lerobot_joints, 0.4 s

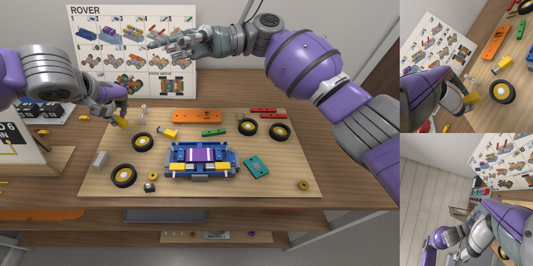R joints 96 19 -54 61 140 -72 36, 542 64 1093, -72 67 20, 59 73 -35, 52, tips 15 1 124, 15 92 125, 7 44 75, -10 41 66. L joints 137 58 -122 116 56 -51 45, 534 226 893, 4 21 -98, -92 38 5, 5, tips 15 -33 124, 16 -60 126, 7 -44 64, -10 -42 56. Torso joints 381. Base. Head 0 50. Camera 179 0 1255, 64 0 -77, 0 -100 0
{"right_j1.pos": 96.4, "right_j2.pos": 19.4, "right_j3.pos": -54.2, "right_j4.pos": 61.5, "right_j5.pos": 139.9, "right_j6.pos": -72.1, "right_j7.pos": 36.5, "right_grip.pos": 54, "right_thumb_x.pos": 14.9, "right_thumb_y.pos": 1.2, "right_thumb_z.pos": 124.2, "right_index_x.pos": 14.6, "right_index_y.pos": 92.4, "right_index_z.pos": 125.1, "right_middle_x.pos": 6.6, "right_middle_y.pos": 43.5, "right_middle_z.pos": 74.6, "right_ring_x.pos": -9.9, "right_ring_y.pos": 40.5, "right_ring_z.pos": 65.9, "left_j1.pos": 137.5, "left_j2.pos": 58.3, "left_j3.pos": -121.5, "left_j4.pos": 116.0, "left_j5.pos": 56.5, "left_j6.pos": -51.2, "left_j7.pos": 45.5, "left_grip.pos": 5, "left_thumb_x.pos": 14.8, "left_thumb_y.pos": -32.7, "left_thumb_z.pos": 124.0, "left_index_x.pos": 16.5, "left_index_y.pos": -60.1, "left_index_z.pos": 125.5, "left_middle_x.pos": 6.7, "left_middle_y.pos": -44.3, "left_middle_z.pos": 64.0, "left_ring_x.pos": -10.1, "left_ring_y.pos": -42.0, "left_ring_z.pos": 56.4, "t1.pos": 380.5, "forward.pos": 0.0, "left.pos": 0.0, "turn_left.pos": 0.0, "pan.pos": 0.1, "tilt.pos": 50.1}

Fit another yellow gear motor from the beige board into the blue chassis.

{"right_j1.pos": 96.3, "right_j2.pos": 19.4, "right_j3.pos": -54.2, "right_j4.pos": 61.5, "right_j5.pos": 139.9, "right_j6.pos": -72.1, "right_j7.pos": 36.4, "right_grip.pos": 53, "right_thumb_x.pos": 14.9, "right_thumb_y.pos": 1.3, "right_thumb_z.pos": 124.2, "right_index_x.pos": 14.7, "right_index_y.pos": 91.8, "right_index_z.pos": 125.0, "right_middle_x.pos": 6.6, "right_middle_y.pos": 43.9, "right_middle_z.pos": 74.1, "right_ring_x.pos": -9.9, "right_ring_y.pos": 40.6, "right_ring_z.pos": 65.4, "left_j1.pos": 142.6, "left_j2.pos": 57.8, "left_j3.pos": -122.9, "left_j4.pos": 119.2, "left_j5.pos": 59.6, "left_j6.pos": -50.4, "left_j7.pos": 29.3, "left_grip.pos": 0, "left_thumb_x.pos": 19.4, "left_thumb_y.pos": -60.6, "left_thumb_z.pos": 112.0, "left_index_x.pos": 20.7, "left_index_y.pos": -32.4, "left_index_z.pos": 112.4, "left_middle_x.pos": 6.6, "left_middle_y.pos": -44.7, "left_middle_z.pos": 62.7, "left_ring_x.pos": -10.0, "left_ring_y.pos": -42.0, "left_ring_z.pos": 56.3, "t1.pos": 381.0, "forward.pos": 0.0, "left.pos": -0.1, "turn_left.pos": 0.0, "pan.pos": 0.1, "tilt.pos": 50.0}
